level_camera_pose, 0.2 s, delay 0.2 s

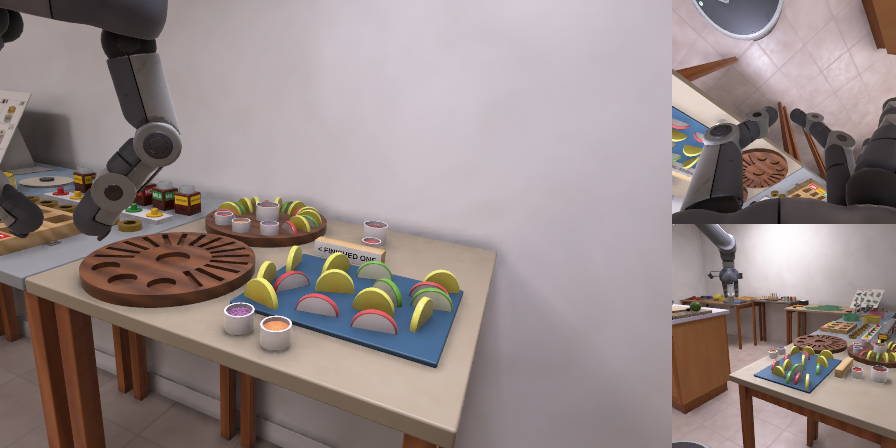R -173 78 263, -10 99 -4, -92 -11 -38, 16, tips 0 -20 176, 30 124 157, 0 19 178, -30 124 157. Base. Camera 333, 2 29 96, 100 -7 0
R457520316490599496408489462016t500500500i500500500m500500500r500500500 B500500500

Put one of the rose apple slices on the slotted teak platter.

B616485348
